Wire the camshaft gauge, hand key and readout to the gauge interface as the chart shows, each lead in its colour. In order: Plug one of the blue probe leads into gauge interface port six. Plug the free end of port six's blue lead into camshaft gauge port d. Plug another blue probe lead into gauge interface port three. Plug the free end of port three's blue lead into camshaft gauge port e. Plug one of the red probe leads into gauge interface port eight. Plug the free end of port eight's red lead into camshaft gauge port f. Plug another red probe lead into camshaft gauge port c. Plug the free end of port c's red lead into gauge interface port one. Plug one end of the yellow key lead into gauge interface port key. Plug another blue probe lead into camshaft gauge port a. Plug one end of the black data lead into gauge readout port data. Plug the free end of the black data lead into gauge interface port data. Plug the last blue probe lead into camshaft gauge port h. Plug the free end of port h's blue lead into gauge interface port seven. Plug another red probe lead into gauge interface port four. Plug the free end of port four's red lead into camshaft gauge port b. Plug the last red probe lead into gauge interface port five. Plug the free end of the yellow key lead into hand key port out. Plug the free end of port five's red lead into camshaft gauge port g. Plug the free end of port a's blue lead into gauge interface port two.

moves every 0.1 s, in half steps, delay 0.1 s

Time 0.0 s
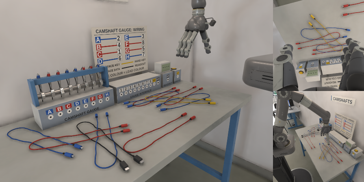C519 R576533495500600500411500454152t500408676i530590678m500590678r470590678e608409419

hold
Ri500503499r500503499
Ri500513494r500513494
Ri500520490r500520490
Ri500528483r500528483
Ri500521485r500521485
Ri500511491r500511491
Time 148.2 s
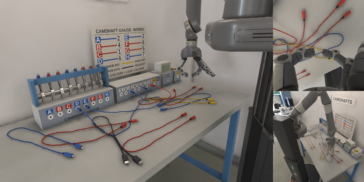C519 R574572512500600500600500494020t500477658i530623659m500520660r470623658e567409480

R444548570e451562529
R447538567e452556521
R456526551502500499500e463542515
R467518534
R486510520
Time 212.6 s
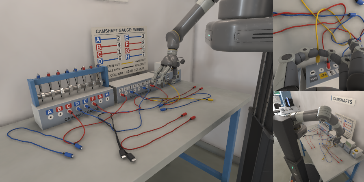C519 R543584521485596478421475444000t500487658i530595677m500508660r470597676e613446497

R469528532498470501500
R478520522500488500500
R489510512
hold
hold
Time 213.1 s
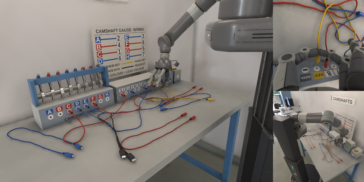C519 R536589527489595472434472431000t500487658i530595677m500508660r470597676e603458502

hold
R494500506
R488502515500498500500
R489502512
R492500509
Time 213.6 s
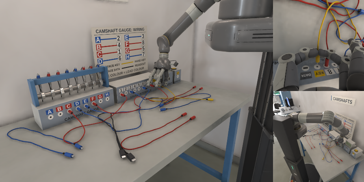C519 R535590529489596473434473430000t500487658i530595677m500508660r470597676e602458503

R494498506
R494500506
R493500504
R497500503
R496498501e503506501
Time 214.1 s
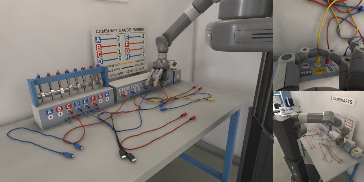C519 R533590531489596473434472430000t500487658i530595677m500508660r470597676e600459503

R494498500
R493496498
R493496498
R494496500
hold
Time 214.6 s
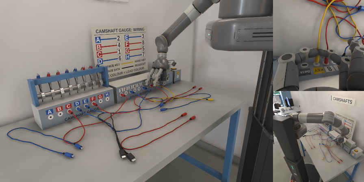C519 R532589530489596473434473430000t500487658i530595677m500508660r470597676e600460503

hold
R494498502509502508500
R494498502513504514500
R493496504513504514500
R489496510510504511500
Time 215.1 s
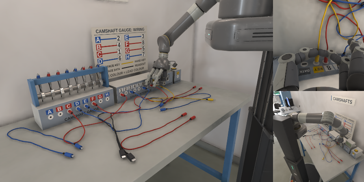C519 R532589531483596479434473430000t500487658i530595677m500508660r470597676e604459502

R486498513507502508500
R483496518
R482496521503500501500
R483498518
R484496516
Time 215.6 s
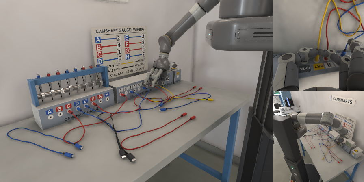C519 R530589532479596482434473431000t500487658i530595677m500508660r470597676e606459502

R486496513
R491496510
R495496504
R498496501
R501498497
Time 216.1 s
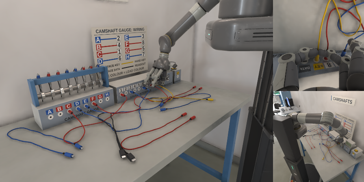C519 R530589532479596483434473430000t500487658i530595677m500508660r470597676e607458502

R501498496
hold
hold
R501498497
Ri500503498m500490494r500502499
R499498498t500502497i500514492m500498497r500513492
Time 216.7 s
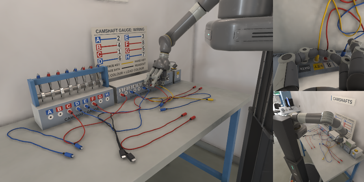C519 R530589532478596483434473430000t500487658i530595677m500508660r470597676e607458502

Rt500496499i500517491m500506499r500517490
R501498497t500494500i500521487m500509500r500521485
R502494499t500494500i500517488m500509501r500515489
R502490499i500511491m500505501r500511491
R506478494500502500500t500498500i500507494
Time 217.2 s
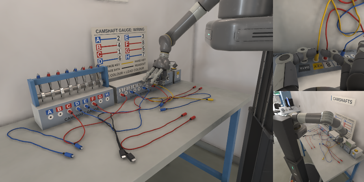C519 R530588532478596483434473430011t500482658i530618663m500516659r470619662e607457501

R512460485500506500500
R509452463502516499500
R493458430501532497500e487410479
R475472415501542496500e438392479
R460484421501544496500e400400479
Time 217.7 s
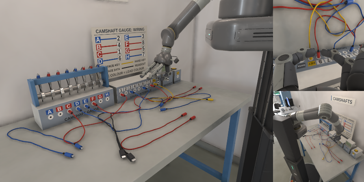C519 R531578521477597488422474443014t500480658i530625657m500517660r470625657e608443498

R456492428501544496500e382416477
R460496438501540496500
R462496445501536497500
R463496447499534498500
R465496447499534496500
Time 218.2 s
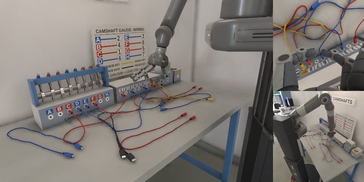C519 R520577504477597498405478477014t500480658i530625657m500517660r470625657e578421491

R465496447501534496500
R463496447501532496500
R463496447499532496500
R462496445499536496500
R462496443501538496500
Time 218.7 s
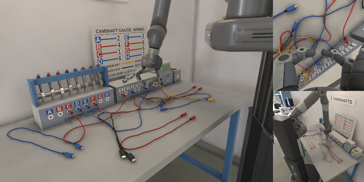C519 R510576489481598504402481509014t500480658i530625657m500517660r470625657e548413476

R458496440501536496500
R455496435499540496500
R450496428498546494500
R446496423498548494500
R440496417499552496500
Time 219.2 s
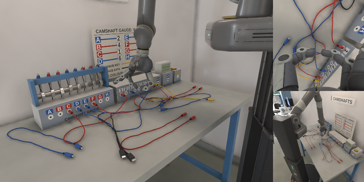C519 R497575471488599509413485548014t500480658i530625657m500517660r470625657e525410454

R439496413497554497500
R439494413496556495500
R438494411496558495500
R435496408495558498500
R437496409496556499500
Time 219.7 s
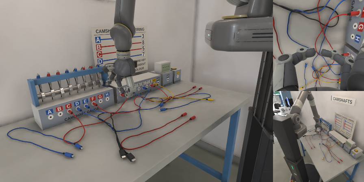C519 R481573448497599510451490587014t500480658i530625657m500517660r470625657e510411424

R438496411496556499500e482518409
R436494412496558499500
R436496412494558500500
R435496410494558502500
R438496411494558502500
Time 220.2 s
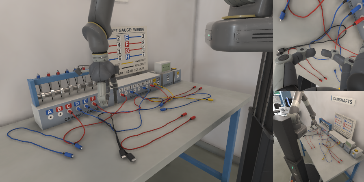C519 R463572423502600505505495600014t500480658i530625657m500517660r470625657e505416399

R439500413494558502500
R439512415497556503500
R442526418497548503500
R450542428497532503500
R459552442499518503500
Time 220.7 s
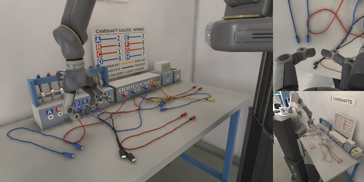C519 R447575399502600501553499585014t500480658i530625657m500517660r470625657e503427379

R473548463
R484534478499502503500
R495516491499500503500
hold
hold
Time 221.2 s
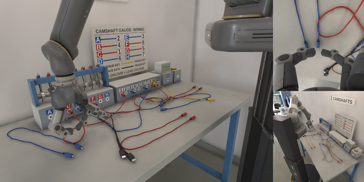C519 R441585391501600500558499581014t500480658i530625657m500517660r470625657e500439373

hold
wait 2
R498498501
hold
hold
R494524506
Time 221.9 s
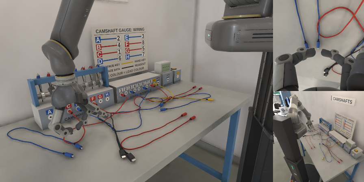C519 R441584391500600500558500582014t500480658i530625657m500517660r470625657e500438373

R489548512
R489556512
R490546508
R495534504
R499526503
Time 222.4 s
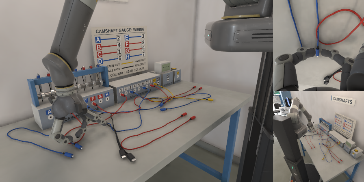C519 R439594393501600500558499582014t500480658i530625657m500517660r470625657e496448375

R501520502
R498514501
hold
hold
hold
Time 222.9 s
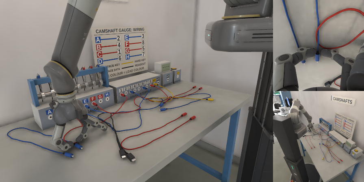C519 R438600394501600500558500582014t500480658i530625657m500517660r470625657e495452376

R501502502t500506500m500495500
hold
R502502499
Rt500504500m500495500
Rt500504500m500495500
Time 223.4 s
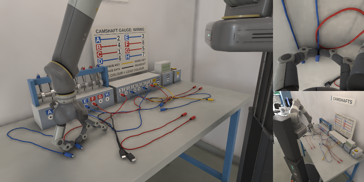C519 R438600394500600500558500582005t500485658i530625657m500513660r470625657e495452376

Rt500504500m500495500
R500498500t500500499m500499499
R500496500t500503498i500498502m500494497r500497503
R500492500i500495504r500494505
R500486500i500494505
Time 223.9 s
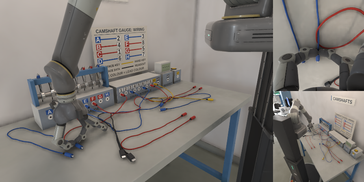C519 R439600394500600500558500582000t500487658i530625657m500510660r470624657e495452376

R498476501t500504498i500495504m500494497r500495504
R498470501i500493506m500493496r500493505
R501470502t500505497i500492506m500493496r500492506
R503474501m500492496r500492506
R500484500t500506497i500497502m500491495r500493505
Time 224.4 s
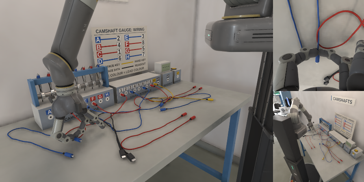C519 R438594394500600500558500582000t500487658i530615665m500509660r470614666e496447375

Ri500496503r500495503
Rt500507496i500495503m500490494r500496502
Rm500489494r500496502
R500494500i500497502m500488493r500494503
R497470503i500495503r500493504
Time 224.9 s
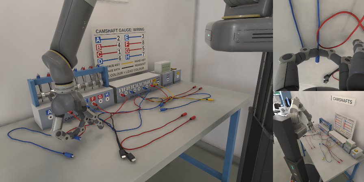C519 R438592394500600500558500582000t500488658i530607671m500508660r470605671e497445375

R492442507500498500500t500508495r500493503
R487418511500490500500
R486410513500478500500i500498501r500496502
R486426513499454498500
R487452513499432496500i500498501r500498501
